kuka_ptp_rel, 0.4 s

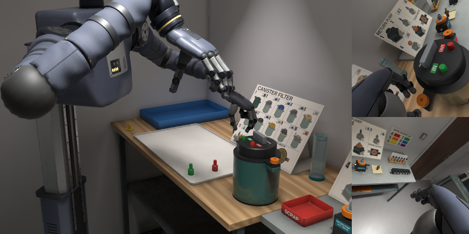R joints 75 68 -43 129 -105 99 -128, 448 -278 1361, 0 0 -100, 100 0 0, 96, tips 15 -12 123, 21 106 124, 4 106 125, -13 107 122, -28 104 102. L joints -1 66 -18 123 34 -60 44, 448 334 1068, 1 0 -100, -100 0 -1, 29, tips 15 -24 124, 24 -68 126, 6 -68 126, -10 -40 66, -21 -39 60. Torso joints 922. Base. Camera 667 -1116 1578, -29 91 -31, 95 31 -1

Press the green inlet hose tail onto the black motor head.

R: PTP_REL {A1 -0.02, A2 -0.06, A3 -0.05, A4 -0.13, A5 -0.07, A6 -0.03, A7 -0.08}
L: PTP_REL {A1 -22.68, A2 3.88, A3 9.53, A4 9.88, A5 -14.06, A6 0.43, A7 18.30}
L: GRIP(27.2)
L: SET_thumb({thumb_x 0.1, thumb_y -1.4, thumb_z 0.0})
L: SET_index({index_x 0.0, index_y 1.1, index_z -0.5})
L: SET_middle({middle_x 1.0, middle_y -0.3, middle_z 0.0})
